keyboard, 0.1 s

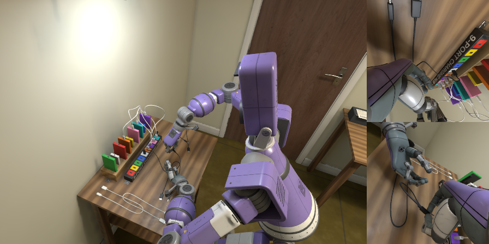R 16 950 832, 2 99 10, -68 9 -73, 0, tips 18 37 106, 19 55 108, 6 45 63, -10 43 56. L -4 936 728, -41 -31 86, 1 -94 -33, 20, tips 15 -29 124, 24 -64 125, 6 -64 125, -10 -40 66. Base. Camera 1049, 5 66 75, 100 -8 0

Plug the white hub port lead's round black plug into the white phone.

R> a9 r3 s9 i2 q6 l1 L> x1
